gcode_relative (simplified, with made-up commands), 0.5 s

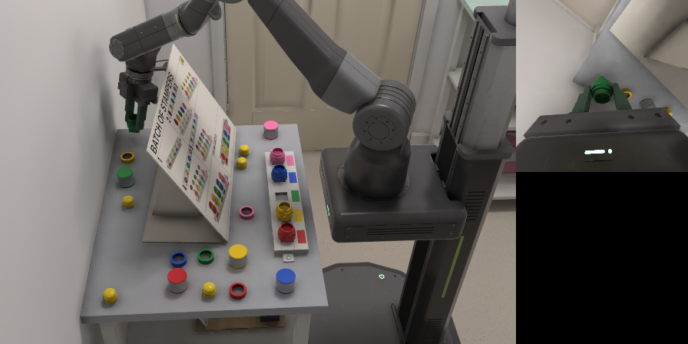R 649 -262 58, 20 17 -97, -65 76 0, 39. Base. Camera 385 1047 1013, -4 -75 -66, -100 5 0

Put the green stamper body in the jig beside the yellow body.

G91 G1 X-9.7 Y9.9 Z119.7 A0.0 B0.4 C4.7 S33.3
